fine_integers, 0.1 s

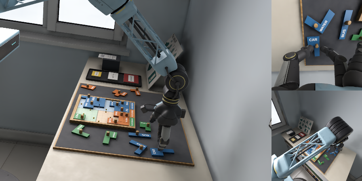R 838 -155 62, 0 7 -100, -1 100 7, 20, tips 0 -22 176, 30 125 156, 0 20 178, -30 125 157. Base. Camera 622 -1199 706, 8 92 -39, 99 -2 15
83832,-15478,6158,-89,31348,1128,1957,0,-2246,17608,3034,12502,15650,0,2041,17780,-3034,12481,15690,0,0,0

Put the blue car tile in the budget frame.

83927,-15270,4821,-93,31342,1125,1878,0,-2222,17605,3034,12511,15641,0,2053,17776,-3034,12490,15716,7,0,1
